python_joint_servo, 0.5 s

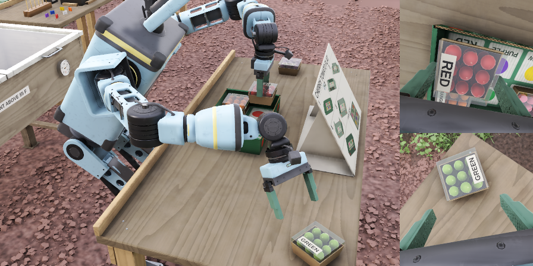R joints 133 57 -100 69 -110 74 -118, 669 -550 905, 38 -35 -86, -72 -70 -3, 103. L joints 142 20 -101 91 -72 85 -119, 523 60 920, -1 0 -100, -13 -99 0, 88. Torso joints 313. Base. Camera 644 -1392 1636, -21 82 -53, 97 22 -4
right.servo_j([2.329, 0.987, -1.749, 1.211, -1.926, 1.283, -2.052])
right.gripper.move(0.103)
left.servo_j([2.476, 0.346, -1.764, 1.594, -1.259, 1.489, -2.068])
left.gripper.move(0.088)
torso.move(0.313)
base.move(0.000, 0.000, 0.000)

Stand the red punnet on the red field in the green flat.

right.servo_j([2.254, 0.949, -1.745, 1.038, -1.926, 1.120, -2.231])
left.servo_j([2.477, 0.346, -1.763, 1.593, -1.259, 1.490, -2.069])
left.gripper.move(0.085)
